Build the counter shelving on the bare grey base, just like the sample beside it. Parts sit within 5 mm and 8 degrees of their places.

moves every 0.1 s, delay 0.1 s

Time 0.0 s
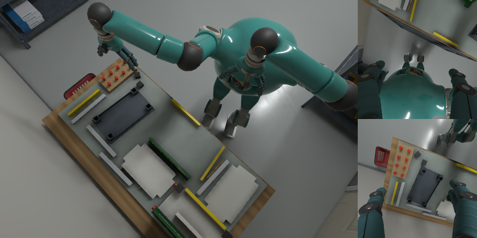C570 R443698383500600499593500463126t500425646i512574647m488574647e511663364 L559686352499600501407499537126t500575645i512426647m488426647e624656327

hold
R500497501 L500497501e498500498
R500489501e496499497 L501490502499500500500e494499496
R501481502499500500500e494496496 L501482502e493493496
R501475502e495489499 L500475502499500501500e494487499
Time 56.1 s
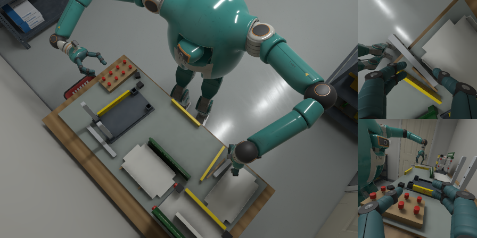C570 R410736398583508445448476418060t500461645i512538647m488538647e403706487 L562746294503600505511505401047t500538646i512474647m488474647e620670334

L505506510497466501500t500488500
L504506508497470500500t500497499i500504499m500504499
L503506506498474500500t500490497i500510497m500510497e505497504
L502506504499481501500t500497499i500502499m500502499
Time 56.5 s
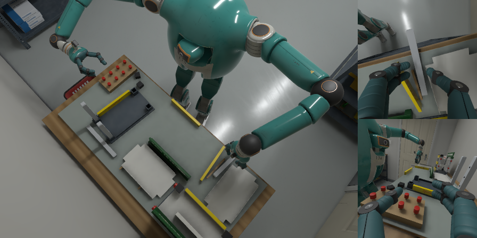C570 R410736398583508445448476418060t500461645i512538647m488538647e403706487 L564749298501600501556500417031t500527645i512479646m488479646e624670336

L501505502499487501500t500490498i500505499m500505499
L501503501499493500500t500500501i500496501m500496501
hold
L500500500i500496501m500496501
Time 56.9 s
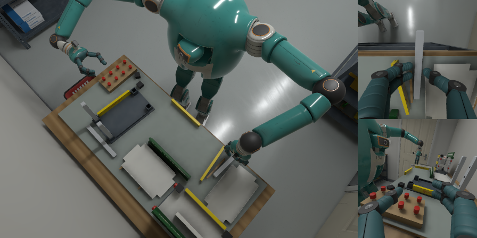C570 R410736398583508445448476418060t500461645i512538647m488538647e403706487 L565750298500600499569500427022t500520644i512481646m488481646e625670337

Lm500498501
hold
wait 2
L500504499
L500509499501500499500
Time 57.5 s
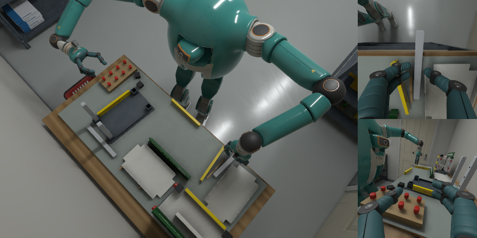C570 R410736398583508445448476418060t500461645i512538647m488538647e403706487 L565751298500600499569500427026t500522645i512479646m488478647e625670337

L501513499
L501514498
L501514499
L500512500
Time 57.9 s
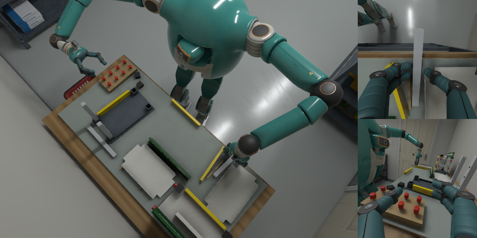C570 R410736398583508445448476418060t500461645i512538647m488538647e403706487 L565757298501600500569500427026t500522645i512479646m488478647e623672335

L500509500
L500506500
hold
L500501500
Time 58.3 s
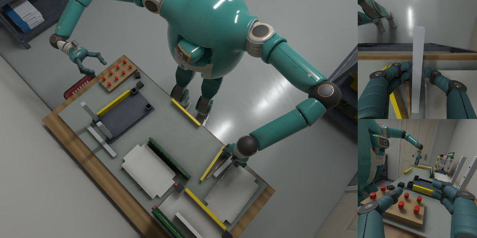C570 R410736398583508445448476418060t500461645i512538647m488538647e403706487 L565760298501600500569500427026t500522645i512479646m488479647e623673335

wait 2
Lt500493500i500507500m500508500
L500501500500501500500t500498500i500501500m500502500
Lt500490497i500508498m500509498
Lt500482492i500515495m500517494
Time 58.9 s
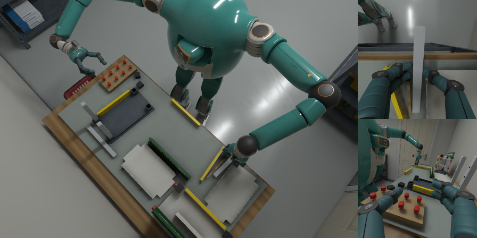C570 R410736398583508445448476418060t500461645i512538647m488538647e403706487 L565760298500600500568500427018t500517644i512483646m488482646e623673335

Lt500476488i500519492m500521491
Lt500479490i500518493m500518493
Lt500479490
L500500500500499500500
